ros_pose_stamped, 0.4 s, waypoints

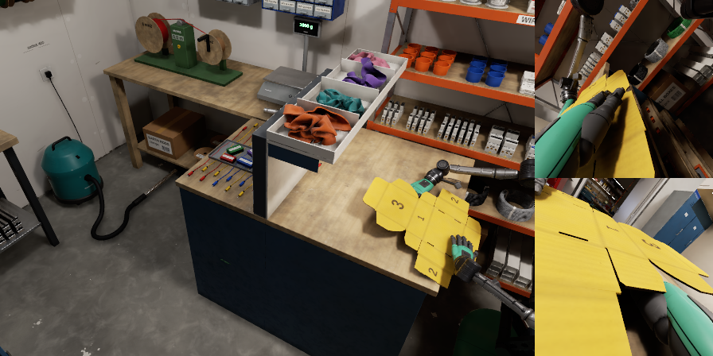R 613 -119 816, 17 35 -92, 38 84 39, 30, tips 56 104 74, 27 144 97, 4 153 102, -17 142 101, -40 123 85. L 393 93 808, 24 -31 -92, 5 95 -31, 30, tips 56 -104 75, 27 -143 97, 4 -154 102, -18 -145 97, -40 -123 85. Base. Camera 532 1271 1982, 39 -67 -63, -86 -51 1
right_pose: {position: {x: 0.6130, y: -0.1186, z: 0.8155}, orientation: {x: 0.205, y: 0.959, z: 0.192, w: 0.045}}
right_gripper: {position: 0.0300}
right_thumb: {thumb_x: 0.0556, thumb_y: 0.1035, thumb_z: 0.0741}
right_index: {index_x: 0.0266, index_y: 0.1438, index_z: 0.0965}
right_middle: {middle_x: 0.0042, middle_y: 0.1533, middle_z: 0.1019}
right_ring: {ring_x: -0.0173, ring_y: 0.1419, ring_z: 0.1014}
right_little: {little_x: -0.0397, little_y: 0.1225, little_z: 0.0854}
left_pose: {position: {x: 0.3928, y: 0.0927, z: 0.8076}, orientation: {x: 0.004, y: 0.980, z: -0.159, w: 0.121}}
left_gripper: {position: 0.0298}
left_thumb: {thumb_x: 0.0559, thumb_y: -0.1037, thumb_z: 0.0748}
left_index: {index_x: 0.0267, index_y: -0.1431, index_z: 0.0969}
left_middle: {middle_x: 0.0043, middle_y: -0.1538, middle_z: 0.1016}
left_ring: {ring_x: -0.0176, ring_y: -0.1452, ring_z: 0.0966}
left_little: {little_x: -0.0396, little_y: -0.1227, little_z: 0.0848}
base: {forward: 0.0000, left: 0.0000, turn_left: 0.000}

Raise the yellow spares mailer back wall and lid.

right_pose: {position: {x: 0.6138, y: -0.1161, z: 0.8164}, orientation: {x: 0.204, y: 0.959, z: 0.193, w: 0.045}}
right_gripper: {position: 0.0296}
right_thumb: {thumb_x: 0.0560, thumb_y: 0.1037, thumb_z: 0.0748}
right_index: {index_x: 0.0266, index_y: 0.1430, index_z: 0.0971}
right_middle: {middle_x: 0.0043, middle_y: 0.1529, middle_z: 0.1027}
right_ring: {ring_x: -0.0175, ring_y: 0.1444, ring_z: 0.0969}
right_little: {little_x: -0.0399, little_y: 0.1228, little_z: 0.0845}
left_pose: {position: {x: 0.3930, y: 0.0927, z: 0.8067}, orientation: {x: 0.004, y: 0.980, z: -0.156, w: 0.121}}
left_gripper: {position: 0.0284}
left_thumb: {thumb_x: 0.0557, thumb_y: -0.1041, thumb_z: 0.0744}
left_index: {index_x: 0.0270, index_y: -0.1427, index_z: 0.0970}
left_middle: {middle_x: 0.0050, middle_y: -0.1509, middle_z: 0.1049}
left_ring: {ring_x: -0.0183, ring_y: -0.1448, ring_z: 0.0975}
left_little: {little_x: -0.0394, little_y: -0.1228, little_z: 0.0850}
base: {forward: 0.0000, left: -0.0002, turn_left: 0.000}
